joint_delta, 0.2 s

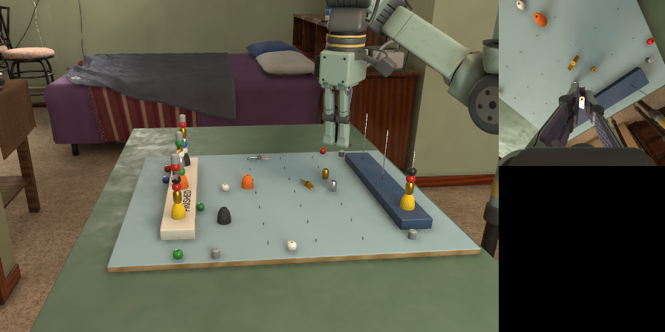R joints 66 112 -65 127 -58 95 -75, 556 31 112, 0 0 -100, -61 -79 0, 9. Torso joints 600. Base. Camera 774 783 355, -7 -93 -37, -100 8 0

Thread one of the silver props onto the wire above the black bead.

R478516524507528501633499 B500500500
